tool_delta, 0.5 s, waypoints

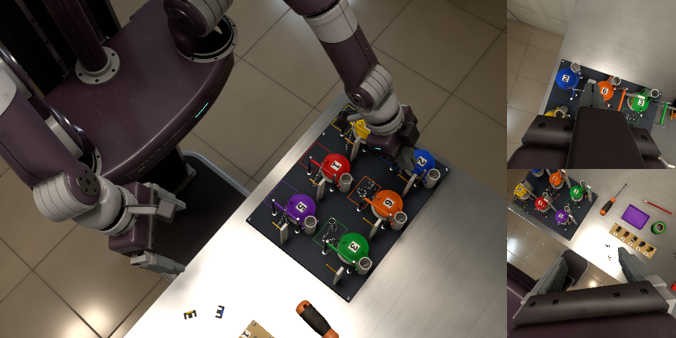R -177 820 242, 43 90 -1, 4 -3 -100, 94. L 244 978 432, 43 86 -26, -53 1 -85, 3. Base. Camera 1121, -6 92 40, 100 6 0

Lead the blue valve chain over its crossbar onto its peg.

R500500500 L508502509500500500498 B500500500
